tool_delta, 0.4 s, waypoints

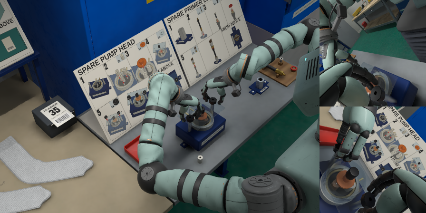R 163 1031 1042, 1 100 -1, -89 1 46, 33, tips 13 16 104, 20 62 105, 5 62 105. L 76 1029 958, 0 100 0, -92 0 -40, 32, tips 13 -17 105, 20 -62 105, 5 -62 105. Base. Camera 1160, -2 71 70, 100 3 0

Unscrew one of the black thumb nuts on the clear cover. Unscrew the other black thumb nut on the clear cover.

R500502499499499547489t499503500i500495500m500491500 L500501500500500546475t500492500i500510500m500508500 B500500500
